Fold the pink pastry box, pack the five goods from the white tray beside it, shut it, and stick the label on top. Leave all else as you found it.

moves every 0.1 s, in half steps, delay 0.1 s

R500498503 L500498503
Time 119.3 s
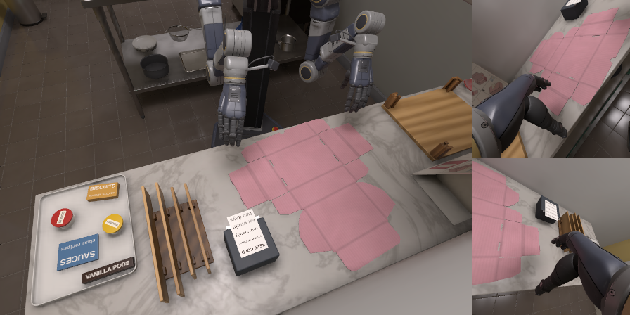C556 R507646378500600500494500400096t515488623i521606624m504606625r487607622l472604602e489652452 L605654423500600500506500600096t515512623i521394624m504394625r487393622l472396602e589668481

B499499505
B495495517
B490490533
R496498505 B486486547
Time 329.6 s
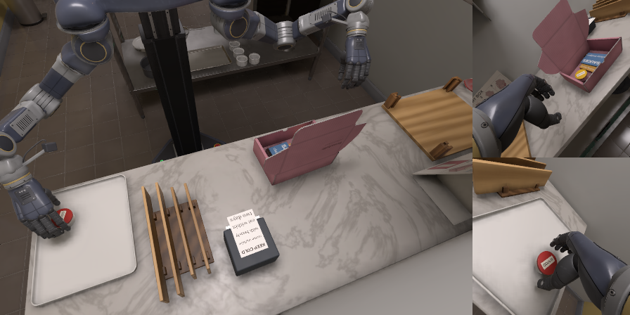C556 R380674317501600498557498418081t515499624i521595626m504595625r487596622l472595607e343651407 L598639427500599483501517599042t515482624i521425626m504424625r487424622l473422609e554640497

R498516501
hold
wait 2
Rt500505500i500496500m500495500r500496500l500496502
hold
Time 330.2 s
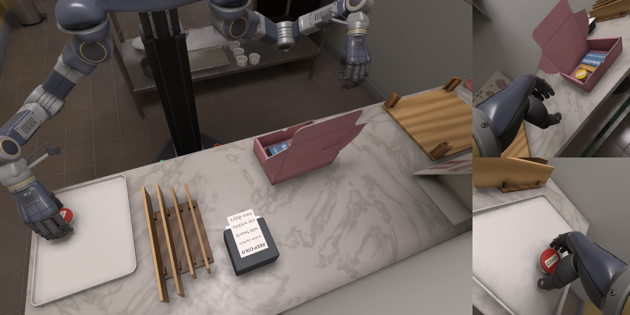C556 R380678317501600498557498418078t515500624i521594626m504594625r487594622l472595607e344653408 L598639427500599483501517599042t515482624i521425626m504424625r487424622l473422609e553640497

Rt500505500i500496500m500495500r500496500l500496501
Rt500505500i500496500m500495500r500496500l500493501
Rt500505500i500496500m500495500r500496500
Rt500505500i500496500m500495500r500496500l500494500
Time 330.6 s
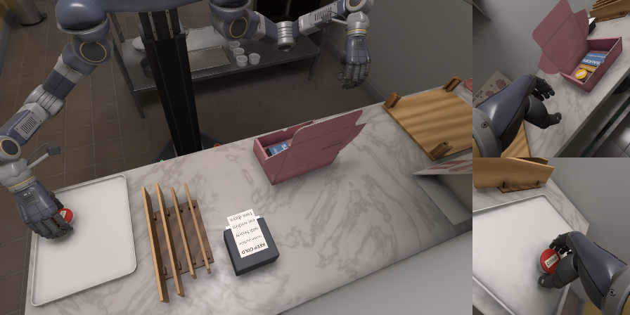C556 R380678317501600498557498418067t515506624i521589626m504588625r487589622l472589609e344653408 L598639427500599483501517599042t515482624i521425626m504424625r487424622l473422609e553640497

Rt500504500i500496500m500495500r500495500l500495500
Rt500504500i500496500m500495500r500495500l500495500
Rt500504500i500496500m500495500r500495500l500495500
Rt500504500i500495500m500495500r500495500l500495500
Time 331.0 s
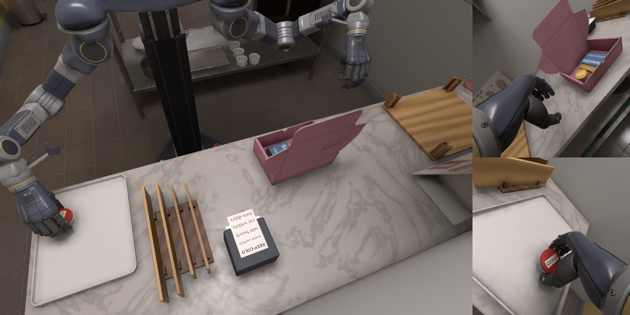C556 R380678317501600498557498418056t515512624i521583626m504581625r488583622l472581609e344653408 L598639427500599483501517599042t515482624i521425626m504424625r487424622l473422609e553640497

Rt500504500i500495500m500495500r500495500l500495500
Rt500504500i500495500m500499500r500495500l500495500
Rt500499500i500495500m500501500r500495500l500495500
Rt500503500i500498500m500498500r500495500l501500500
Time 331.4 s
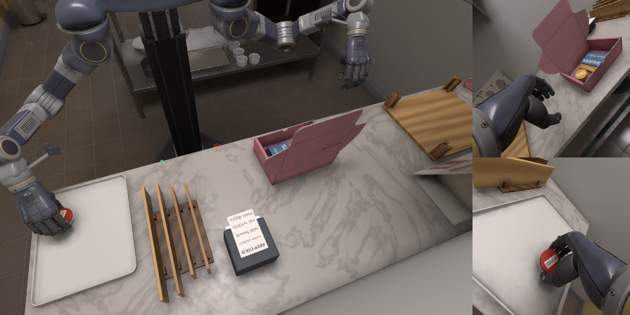C556 R380678317501600498557498418049t515514624i521579626m504578626r488578622l472575609e344653408 L598639427500599483501517599042t515482624i521425626m504424625r487424622l473422609e553640497

Rt500511499i500496499m500496499l500501500
Rt501518498i499493499m500494499
Rt501518497i499492499
Rt501518497i499490499m500493499r500498500l500499500
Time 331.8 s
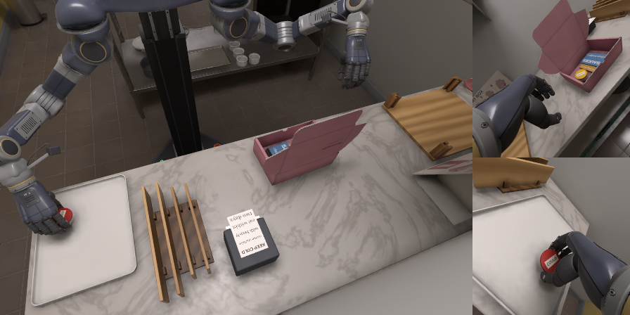C556 R380678317501600498557498418047t515515624i521577625m504577626r488573622l472574609e344653408 L598639427500599483501517599042t515482624i521425626m504424625r487424622l473422609e553640497

Ri500489498m500492498
Rt501516497
hold
hold
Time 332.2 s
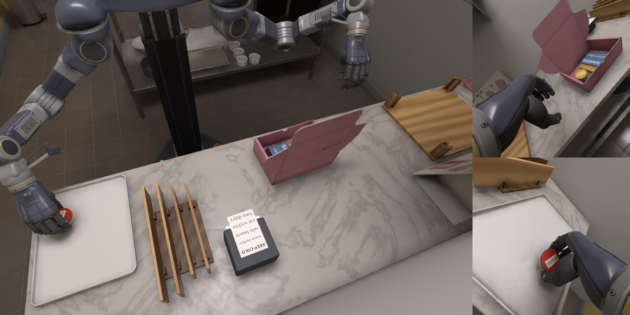C556 R380678317501600498557498418045t516517624i521577625m503577625r488571622l472573609e344653408 L598639427500599483501517599042t515482624i521425626m504424625r487424622l473422609e553640497

hold
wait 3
R500482503
R500448503
R516424508
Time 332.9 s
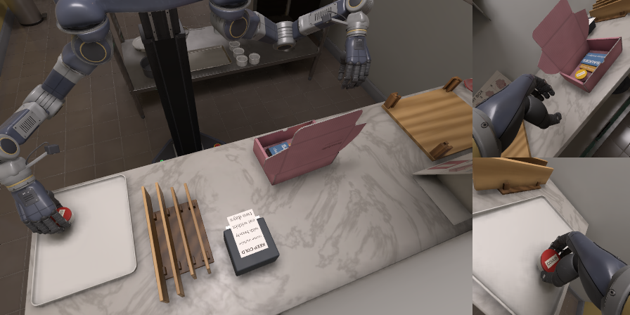C556 R380675317501600498557498418045t516517624i521577625m503577625r488571622l472573609e344653408 L598639427500599483501517599042t515482624i521425626m504424625r487424622l473422609e553640497

R544416517e480462472
R573420526500498500500e486464466
R592428535e494468457
R605444540e504476450
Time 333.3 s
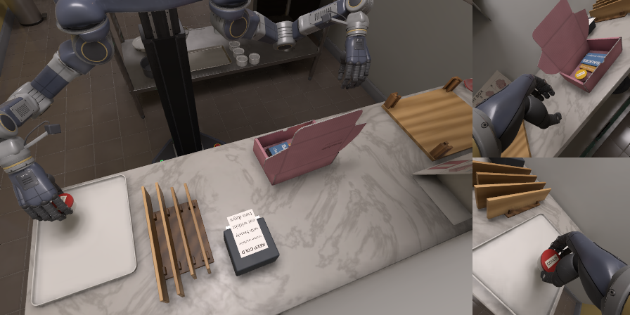C556 R392658321501600498558497418045t516517624i521577625m503577625r488571622l472573609e340645402 L598639427500599483501517599042t515482624i521425626m504424625r487424622l473422609e553640497

R612464543500498500500e512480445
R616480542e522484438
R619492543502496499500t500517497m501493499e532486431
R617498544e544488427
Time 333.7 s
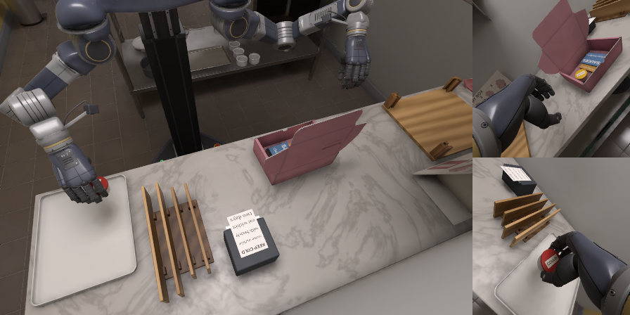C556 R417651330501600498559498419045t516517624i521577625m503577625r488571622l472573609e343640390 L598639427500599483501517599042t515482624i521425626m504424625r487424622l473422609e554640497

R617498544499496498500e555486422
R620498544e568482417
R619498545502498499500e582480415
R617498544502498499500e595478420
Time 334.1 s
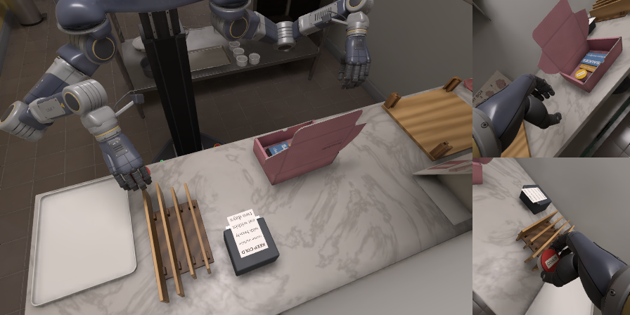C556 R440651338501600498561497421045t515517624i521577625m504577626r488571622l472573609e354637373 L598639427500599483501517599042t515482624i521425626m504424625r487424622l473422609e554640497

R617500544499496498500e609476429
R619500545e616478439
R619498545499496498500e623478452
R617498544e628478465
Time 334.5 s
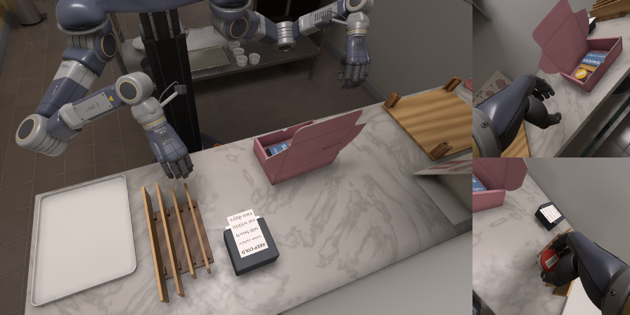C556 R466651348501600498562497422045t515517624i521577625m504577626r488571622l472573609e377632356 L598639427500599483501517599042t515482624i521425626m504424625r487424622l473422609e554640497

R616500542e625480479
R613502542500496500500e620482493
R611502541e616482503
R606502542500498497500e607482512
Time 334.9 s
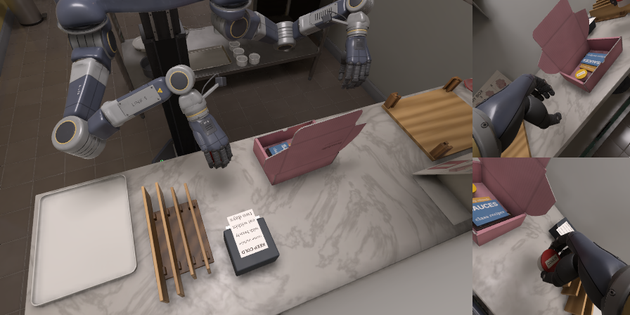C556 R496651358501600498564498424045t515517624i521577625m504577626r488571622l472573609e405627351 L598639427500599483501517599042t515482624i521425626m504424625r487424622l473422609e553640497

R604504539500498497500e601484521
R602506535e597486529
R602506535499498498500e594484536
R602506535499496498500e589484542
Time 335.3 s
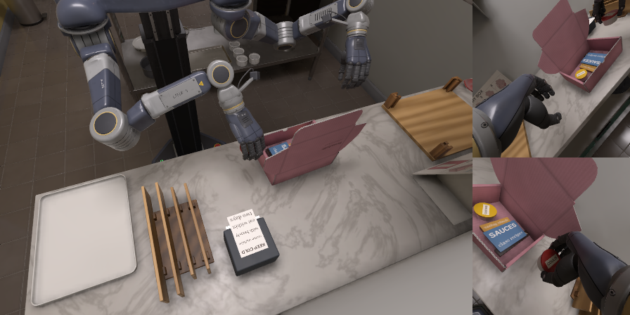C556 R519653366501600499565498424045t515517624i521577625m504577626r488571622l472573609e428623356 L598639427500599483501517599042t515482624i521425626m504424625r487424622l473422609e553640497

R600506534e587482549
R600506534e585482557
R600508534499498498500e582484567
R576504527e562486556
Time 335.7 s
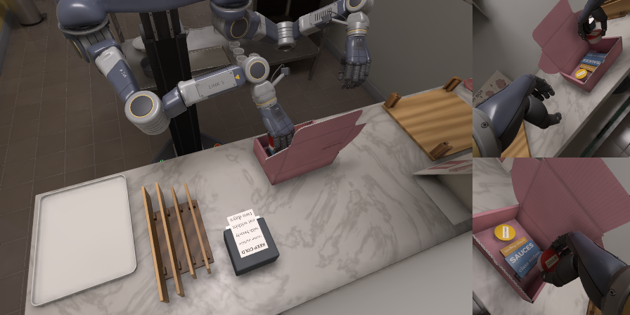C556 R539654373501600498566498425045t515517624i521577625m504577626r488571622l472573609e448619366 L598639427500599483501517599042t515482624i521425626m504424625r487424622l473422609e553640497

R534500513
hold
R496498498
hold
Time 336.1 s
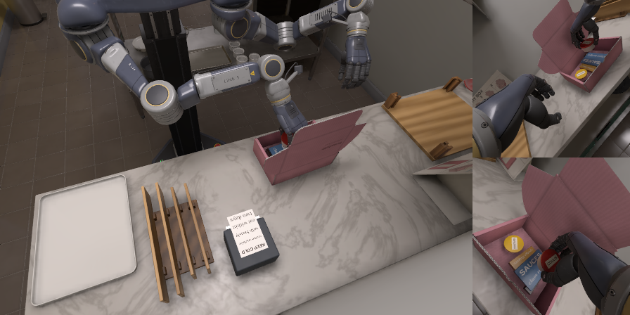C556 R549655376501600498567497426045t515517624i521577625m504577626r488571622l472573609e456617374 L598639427500599483501517599042t515482624i521425626m504424625r487424622l473422609e554641497

hold
R499530498
R498560494
R495566493
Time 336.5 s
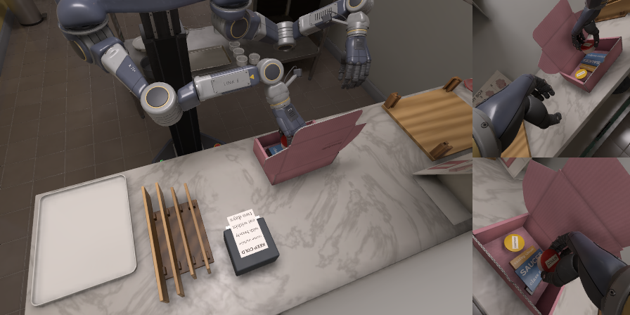C556 R550660376501600498567497426045t515517624i521577625m504577626r488571622l472573609e455619374 L598639427500599483501517599042t515482624i521425626m504424625r487424622l473422609e554640497

R496554498
R496540501
R498526504
R498512501
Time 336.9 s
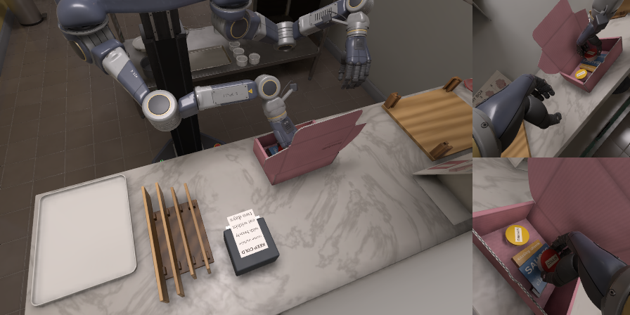C556 R549671375502600498567497426045t515517624i521577625m504577626r488571622l472573609e454625374 L598639427500599483501517599042t515482624i521425626m504424625r487424622l473422609e554641497

Re503494500
Rt502517497i499490499m500492498
hold
hold
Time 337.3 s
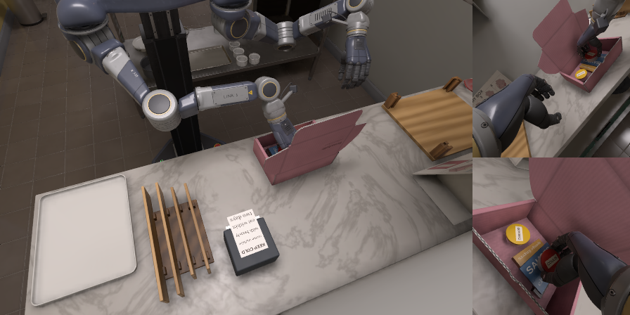C556 R550672375502600498567497426045t515517624i521577625m504577626r488571622l472573609e454625374 L598639427500599483501517599042t515482624i521425626m504424625r487424622l473422609e554640497

hold
hold
R496498501
hold
hold
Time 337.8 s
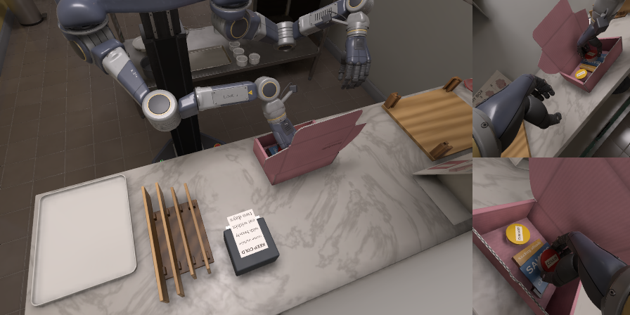C556 R549672375502600498567497426045t516517624i521577625m504577626r488571622l472573609e454625374 L598639427500599483501517599042t515482624i521425626m504424625r487424622l473422609e554641497

R497498502
hold
Rt500509499i500495499m500496499
Rt500499500i500499500m500499500
Rt500498500i500502500m500502500r500502500l500502500
Rt500498500i500503500m500503500r500503500l500503500
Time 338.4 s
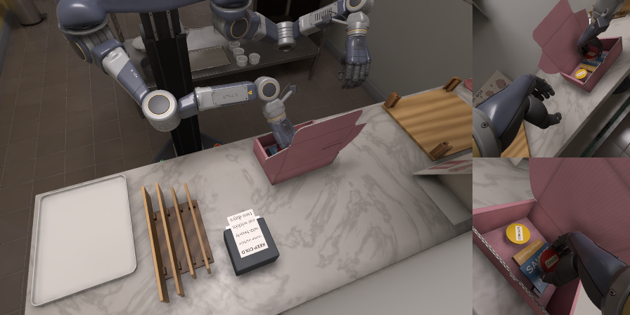C556 R549672375502600498567497426048t516515624i521578625m503577626r488571622l472573609e454625374 L598639427500599483501517599042t515482624i521425626m504424625r487424622l473422609e554640497

Rt500497500i500504500m500504500r500505500l500505500
Rt500493500i500507500m500507500r500512500l500512500
Rt500491500i500508500m500509500r500513500l501513500
Rt499493500r500512500
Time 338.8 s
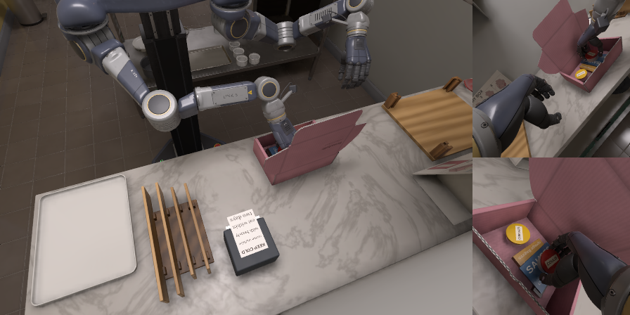C556 R549672375502600498567497426059t516510624i521584626m503583626r488580622l472583610e454625374 L598639427500599483501517599042t515482624i521425626m504424625r487424622l473422609e554640497

hold
Rm501501500l500502499
hold
hold
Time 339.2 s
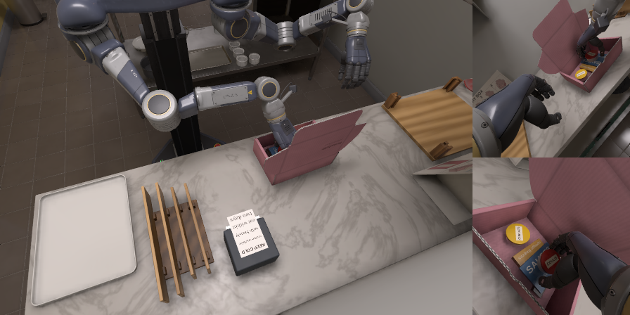C556 R549672375502600498567497426069t515505624i521588625m504589626r487589622l473589609e454625374 L598639427500599483501517599042t515482624i521425626m504424625r487424622l473422609e554640497

R497482502l500500501
R496450505
R483426504502500499500l500500501
R464418501502500496500
